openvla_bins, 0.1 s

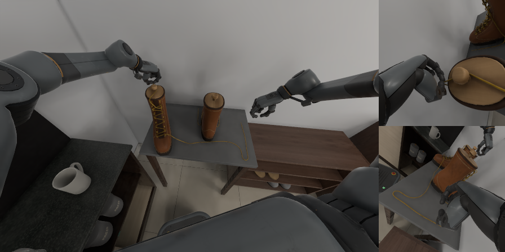R 351 -49 646, 1 65 76, -100 -7 7, 4, tips 18 32 108, 25 61 109, 6 43 75, -13 40 67. L -194 -233 675, -15 43 89, -71 58 -39, 0, tips 17 -39 108, 24 -50 110, 6 -45 65, -13 -42 58. Base. Camera 629, 0 -65 -76

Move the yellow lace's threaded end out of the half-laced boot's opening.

128 128 128 128 128 128 11 128 128 128 128 128 128 128 128 128 128 128 128 126 125 130 141 122 131 0 128 128 128 128 128 128 128 128 128 128 128 128 128 128 128
